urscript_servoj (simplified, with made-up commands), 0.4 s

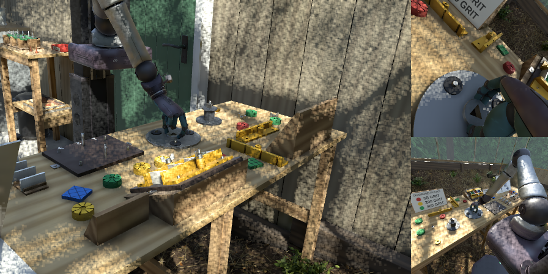R joints 37 60 29 113 1 -18 -45, 522 -20 23, 0 0 -100, 96 28 0, 44, tips 15 18 124, 25 76 125, 5 77 125, -10 40 59, -21 40 54. Torso joints 752. Base. Camera 1491 -846 501, -65 67 -36, 70 72 7
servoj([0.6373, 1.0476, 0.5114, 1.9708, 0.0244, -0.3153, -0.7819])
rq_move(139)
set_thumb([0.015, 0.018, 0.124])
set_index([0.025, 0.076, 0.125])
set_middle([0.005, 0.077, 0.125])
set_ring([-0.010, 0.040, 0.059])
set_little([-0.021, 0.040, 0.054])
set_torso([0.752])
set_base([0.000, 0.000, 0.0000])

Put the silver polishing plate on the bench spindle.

servoj([0.6414, 0.9965, 0.5201, 1.9929, 0.0370, -0.2926, -0.7714])
rq_move(205)
set_thumb([0.019, 0.060, 0.108])
set_index([0.022, 0.051, 0.119])
set_middle([0.005, 0.053, 0.117])
set_ring([-0.010, 0.042, 0.056])
set_little([-0.021, 0.042, 0.051])
